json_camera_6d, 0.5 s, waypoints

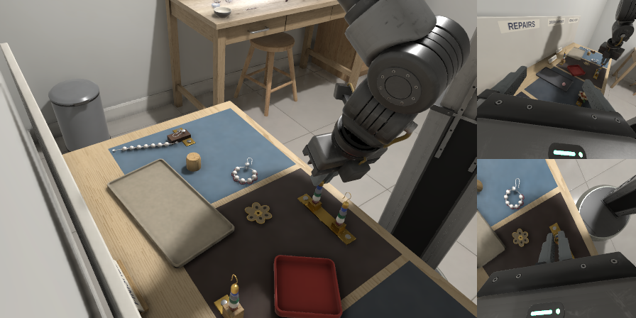R 146 32 632, -16 47 87, 94 -19 28, 9. L 346 225 212, -89 -12 44, 43 -52 74, 110. Base. Camera 507, 4 -76 -65
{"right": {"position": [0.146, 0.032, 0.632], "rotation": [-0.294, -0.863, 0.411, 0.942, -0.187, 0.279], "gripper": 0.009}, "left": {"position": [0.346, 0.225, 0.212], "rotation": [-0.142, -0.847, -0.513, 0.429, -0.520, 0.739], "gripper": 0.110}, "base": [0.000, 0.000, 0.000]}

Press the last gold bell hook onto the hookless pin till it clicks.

{"right": {"position": [0.145, 0.037, 0.638], "rotation": [-0.294, -0.863, 0.410, 0.942, -0.188, 0.279], "gripper": 0.000}, "left": {"position": [0.346, 0.224, 0.212], "rotation": [-0.142, -0.847, -0.513, 0.429, -0.519, 0.739], "gripper": 0.110}, "base": [0.000, 0.000, 0.000]}
